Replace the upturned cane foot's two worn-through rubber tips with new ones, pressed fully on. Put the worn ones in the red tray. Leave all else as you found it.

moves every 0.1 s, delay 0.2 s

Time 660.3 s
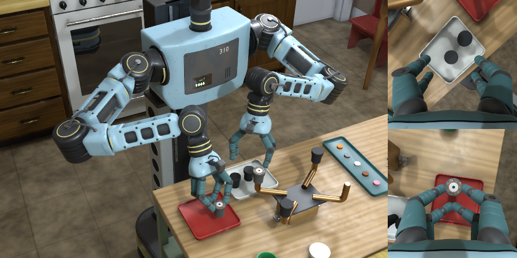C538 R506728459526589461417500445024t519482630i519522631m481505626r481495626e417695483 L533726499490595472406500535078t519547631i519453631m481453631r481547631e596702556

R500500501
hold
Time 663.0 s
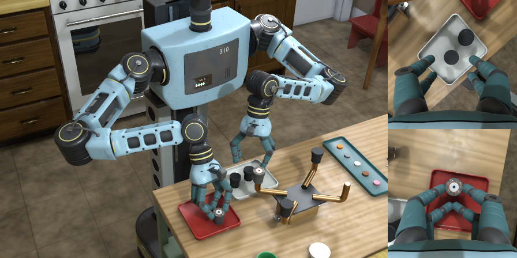C538 R506735459523588460418496444028t519481631i519525632m481507627r481494627e418698484 L533729499490595472406500535058t519536631i519462631m481462631r481538631e596704557

Rt500474500i500523499m500535504r500464504 Lt500488500i500513500m500513500r500487500
R500497501t500482500i500516500m500529503r500471503 Lt500489500i500513500m500513500r500487500
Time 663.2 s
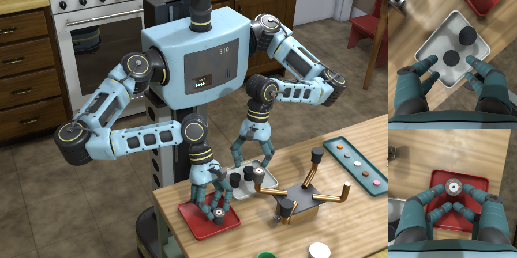C538 R506735459523588460418496443034t519477631i519527632m481510627r481490627e418698484 L533732499490595472406500535046t519529631i519468632m481468632r481532632e596706557

R501491502 Lt500495500i500508500m500508500r500492500
R502483502m500509500r500491500 Lt500501499i500501499m500506499r500494499
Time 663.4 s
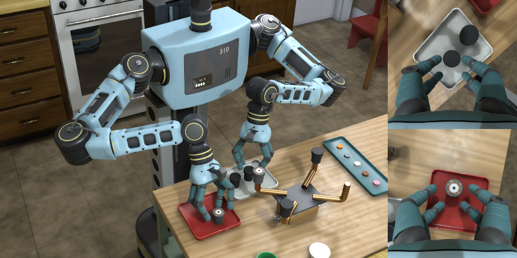C538 R506735459523588460418496443065t519460631i519541631m481529630r481471630e418698484 L533734499490595472406500535032t519522631i519475632m481475632r481525632e597706558

R503476503 Lt500495498i500508497m500505498r500495498
R503471502 Lt500488496i500517494m500513495r500487495
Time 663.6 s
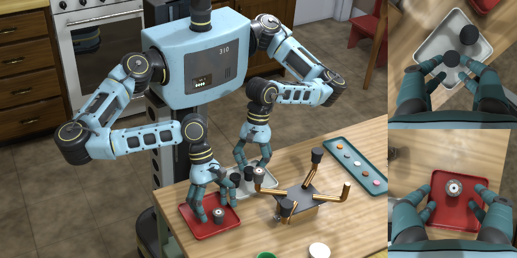C538 R506734459523588460418496443078t519453631i519547631m481543631r481457631e418697484 L533734499490595472406500535027t519520632i519477633m481481632r481519632e597706558

R503468503 Lt500482494i500525490m500519491r500481491
R503466503 L500498502t500482493i500526489m500518491r500482491
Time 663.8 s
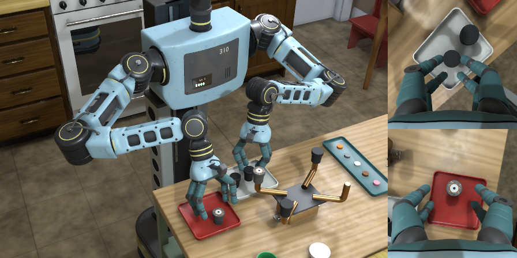C538 R506731459523588460418496443079t519453631i519548631m481546631r481454631e419697483 L533734499490595472406500535028t519521631i519477632m481483631r481516631e597706558

R503465503 L500491502i500527489m500512494r500488494
R504463503 L501480501t500485494
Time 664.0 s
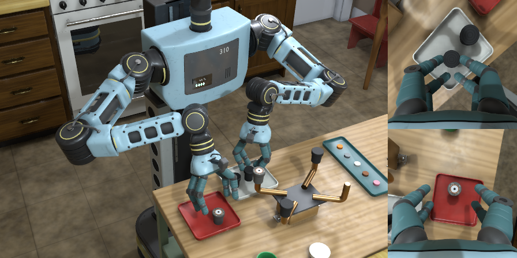C538 R507726460524588460418496443079t519453631i519548631m481547631r481453631e420696482 L533734499490595472406500535025t519519631i519478631m481492628r481508628e597706558

R506463505 L507466497
R509464506500499500500 L516455493500498500500e505471493
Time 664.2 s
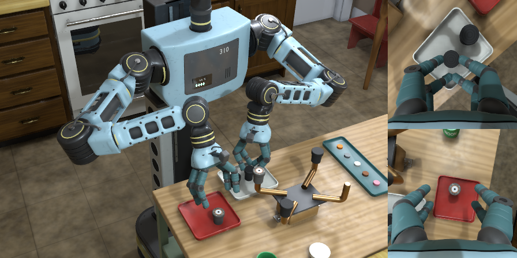C538 R507720460524588460418496443079t519453631i519548631m481547631r481453631e421694481 L533733499490595472406500535023t519517630i519478631m481494626r481506626e597706558

R512466508501498501500 L528454486500492500500e511463497
R515468509501497501500e524486490 L539458480500485500500e512464500
